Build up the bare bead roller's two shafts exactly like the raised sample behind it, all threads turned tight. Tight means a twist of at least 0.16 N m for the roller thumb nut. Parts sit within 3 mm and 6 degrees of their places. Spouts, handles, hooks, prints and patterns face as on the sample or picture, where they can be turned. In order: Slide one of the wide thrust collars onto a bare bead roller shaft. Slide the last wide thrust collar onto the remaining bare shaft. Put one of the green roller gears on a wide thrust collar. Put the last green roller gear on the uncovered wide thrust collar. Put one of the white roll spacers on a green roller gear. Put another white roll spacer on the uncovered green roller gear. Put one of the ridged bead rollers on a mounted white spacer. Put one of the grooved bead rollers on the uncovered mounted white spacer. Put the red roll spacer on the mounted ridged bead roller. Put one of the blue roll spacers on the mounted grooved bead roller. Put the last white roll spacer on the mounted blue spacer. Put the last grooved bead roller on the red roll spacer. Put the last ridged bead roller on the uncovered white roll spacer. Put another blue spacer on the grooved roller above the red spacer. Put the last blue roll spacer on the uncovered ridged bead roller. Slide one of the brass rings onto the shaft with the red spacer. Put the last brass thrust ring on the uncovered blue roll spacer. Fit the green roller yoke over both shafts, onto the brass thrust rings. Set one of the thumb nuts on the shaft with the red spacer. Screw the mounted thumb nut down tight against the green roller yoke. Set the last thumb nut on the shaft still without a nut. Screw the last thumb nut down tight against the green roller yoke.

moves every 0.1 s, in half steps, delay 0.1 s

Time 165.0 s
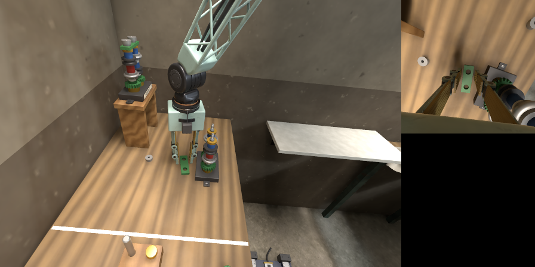C537 R495633380500600500599500516042e547455329

R500498500502498501476
hold
R500500500500500500500
hold
hold
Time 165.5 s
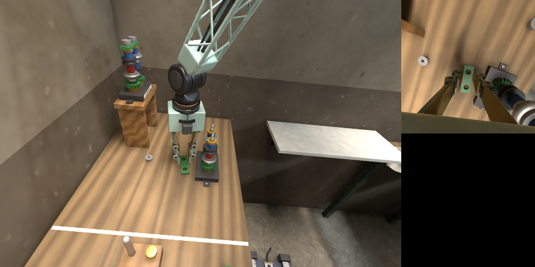C537 R495633380500600500599500516031e547455329

hold
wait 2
R500482500
R502458501
R504422500500502500500
R504398500500506500500
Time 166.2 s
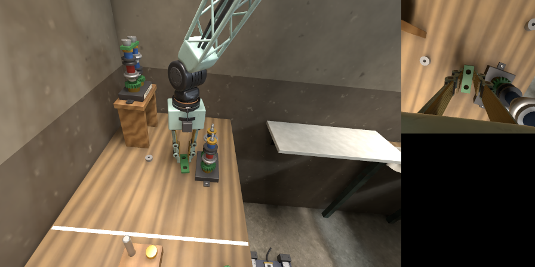C537 R496627380500600500599500516031e550450326

R508386498499508497500
R510386499499510497500
R512388500497510498500
R514388499498510499500
R526394499498510499500
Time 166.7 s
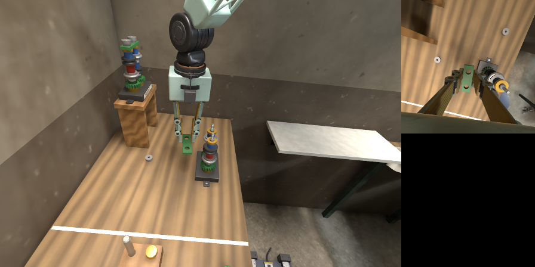C537 R498598380500600501600500508031e562434315

R543402497498512499500
R571432497498514499500
R588462496498514499500
R579490495498510499500
R556500496498506496500
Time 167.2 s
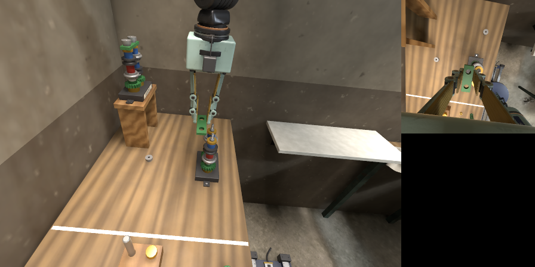C537 R514579379498600501600502497031e578422308

R528506500
hold
hold
hold
R500500500496500500500
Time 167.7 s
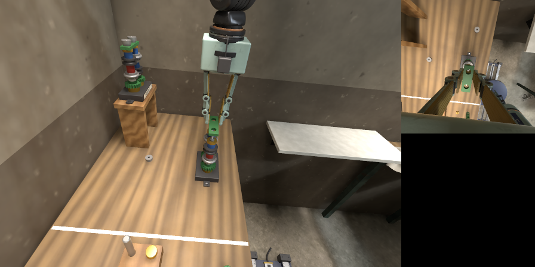C537 R520580379501600500600499495031e579422308

R500504500490500501500
R501512503486500501500
R501520503485500503500
R499530502
R500536500
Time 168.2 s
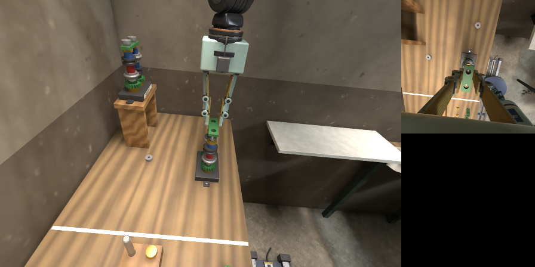C537 R520583379500600490600500495031e577427315

R500532500
R500524500500500500513
hold
R501502498
hold
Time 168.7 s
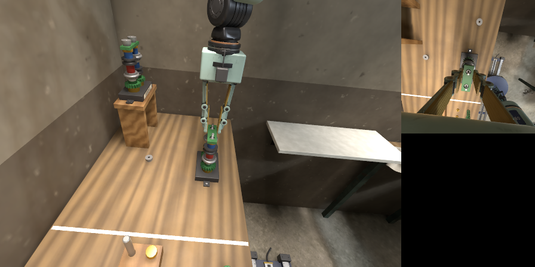C537 R520589379500599490600500495044e575429317

R500500500
hold
hold
hold
R500484500
R500468507500498500503
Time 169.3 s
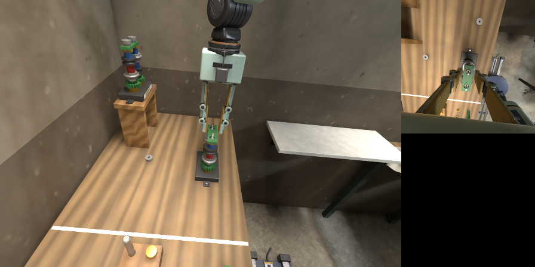C537 R520589379500599490600500495045e576428317

R505458531503492499500
R511470557503486499500
R513504577503480499500
R516540584504478500500
R514564582504476500500
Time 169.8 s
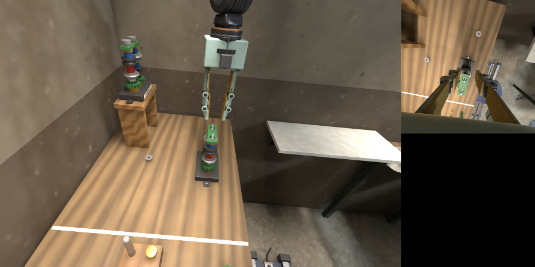C537 R522586394501600492600500508048e577432323

R515570578506476501500
R511574576508476502500
R513576573509476501500
R512578570509476501500
R511580569508476502500
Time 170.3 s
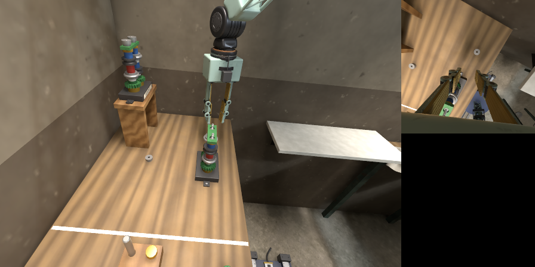C537 R525605414501600495595500530048e573446340

R514580568508478502500
R512576563508478502500
R508560549508482502500
R506540534508488502500
R504518516
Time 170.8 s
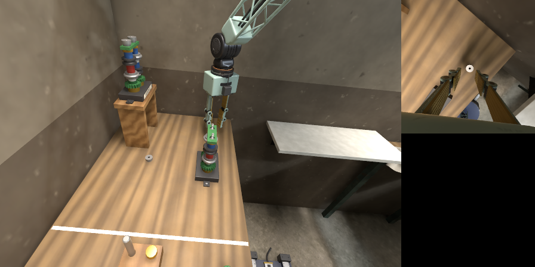C537 R528621428500600499589500546048e572459352

hold
R500502500
hold
R497504501
R497522501
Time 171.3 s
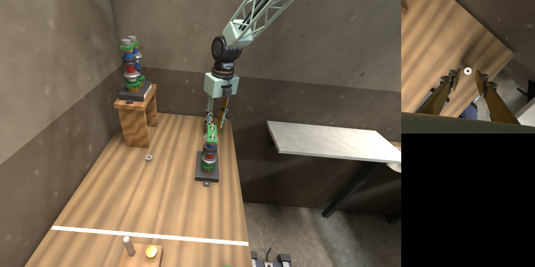C537 R528622429500600500589500546048e572459352

R498542499
R500550500
R500542500
R500524500
R500510500
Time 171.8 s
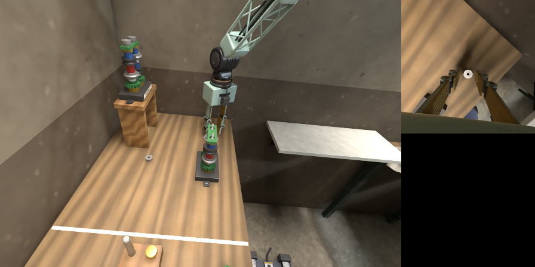C537 R528633429500600500589500546048e569465356

hold
R500500500500500500468
R500500500
hold
hold
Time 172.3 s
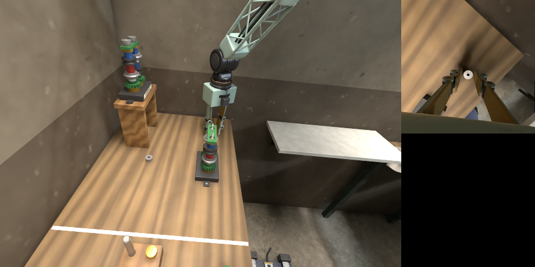C537 R528632429500600500589500546028e570465356

hold
hold
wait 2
R500480500
R499456497500498500500
R497424485500492500500
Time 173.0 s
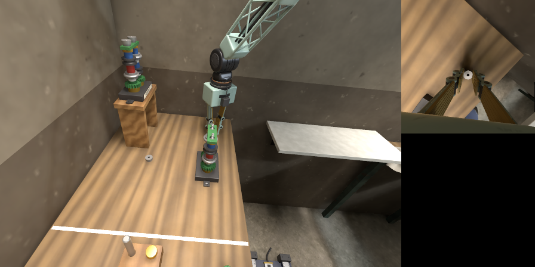C537 R528630429500600500588500547027e570462354

R497408470500484500500
R494398455498476499500
R492400447498470499500
R491404444497468498500
R490404441497466498500
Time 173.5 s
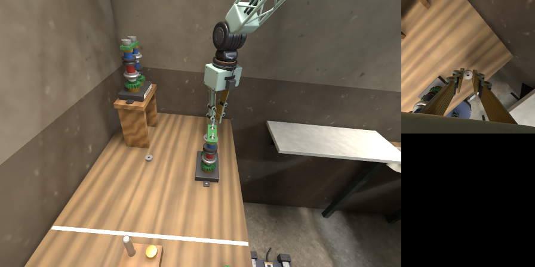C537 R526605419499600502578499563027e575443338

R490406438497466498500
R492410435497466498500
R489420424496464500500
R487436411496462500500
R484460400497462498500
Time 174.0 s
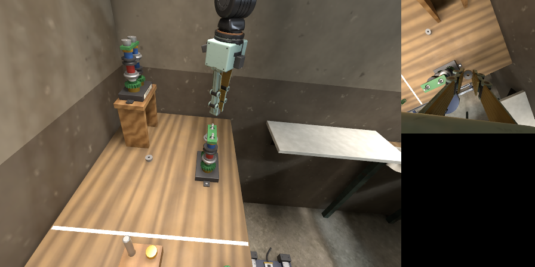C537 R524582400499600502553499585027e580427318

R484480393497464498500
R483498390497466498500
R484508393496468500500
R487508416496474500500
R492506442496482500500
